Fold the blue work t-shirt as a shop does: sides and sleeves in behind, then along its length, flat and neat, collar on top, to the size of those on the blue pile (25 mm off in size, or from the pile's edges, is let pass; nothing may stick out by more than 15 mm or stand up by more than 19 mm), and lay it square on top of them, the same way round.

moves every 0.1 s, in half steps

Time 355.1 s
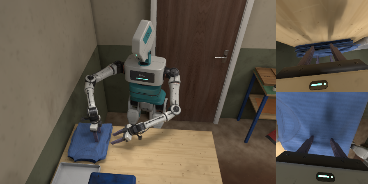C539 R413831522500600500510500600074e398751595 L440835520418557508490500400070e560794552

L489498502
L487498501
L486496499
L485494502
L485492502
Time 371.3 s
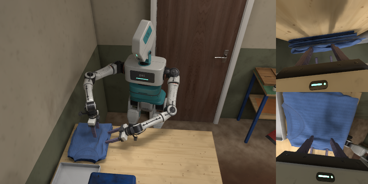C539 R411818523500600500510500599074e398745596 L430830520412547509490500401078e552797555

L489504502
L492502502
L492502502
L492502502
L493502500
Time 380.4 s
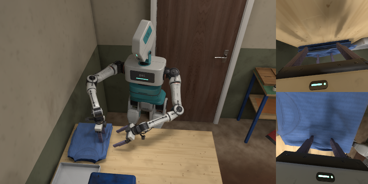C539 R421831521500600500510500600074e401750592 L446834520418557508490500401127e565794552

R487502501
R487502501
R489502502
R489502502
hold
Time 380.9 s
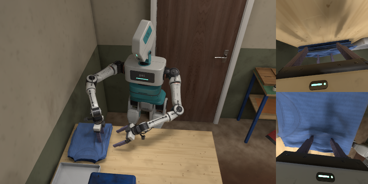C539 R419831521500600500510500600074e401750593 L446834520418557508490500401127e565794552

R494504501
hold
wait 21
R496490500
R496478500
R496470500
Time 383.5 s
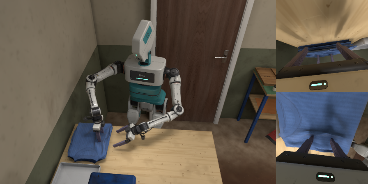C539 R418829521500600500510500599074e400749593 L446834520418557508490500401127e565794552

R498468501
R496470500
R491474501
R480478502
R472482503
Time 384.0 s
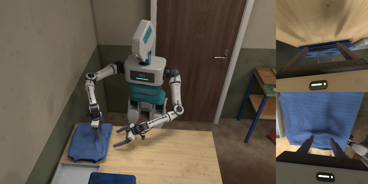C539 R416822522500600500510500599074e399746595 L446834520418557508490500401127e565794552

R469486502
R472490503
R482494501
hold
hold
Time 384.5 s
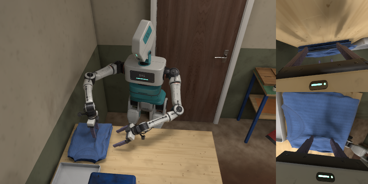C539 R410819522500600500510500599074e398746596 L446834520418557508490500401127e565794552

hold
L496490493499500503485
R502502499 L492480486500500504470
R503502498 L489476486501500506500
R505500497 L488476484501498509460
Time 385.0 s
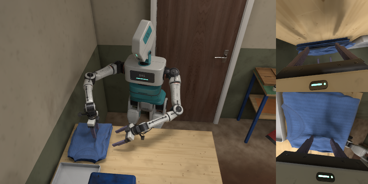C539 R410819522500600500510500600074e398746596 L444831518417555509490500401106e564794552

R505500497 L485478486501500509479
R504500495 L480480489501500509493
R504500495 L476482491500500507500
R505500497 L476486491500498507500
R505502497 L472488496501498506500
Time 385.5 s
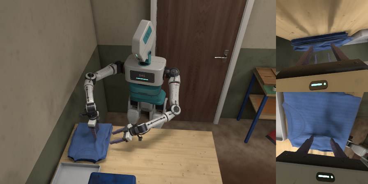C539 R412819521500600500510500600074e399746595 L439825514413548508490500400080e559794552

R504502495e507494496 L469494499
R504500495 L470496501
R507498496 L476502503
R507500496 L485516502
R504502495 L491526501
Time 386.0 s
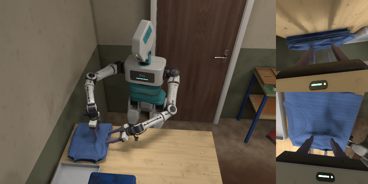C539 R413819520500600500510500600074e401746593 L432826515412547509490500400080e552794553

R504502495 L496528500
R507500496 L497522502e495504503
R507500496 L498514501e495500499
R506500494 L497506499e496498500
R506500494 L494502501
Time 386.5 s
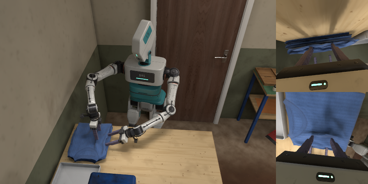C539 R415820518500600500510500600074e403746592 L431830515412547509491500400080e550795554

R505500497 L493502500
R505502497 L491500501
R504502495 L491500501
R504500495 L489502502
R505500497 L489500502
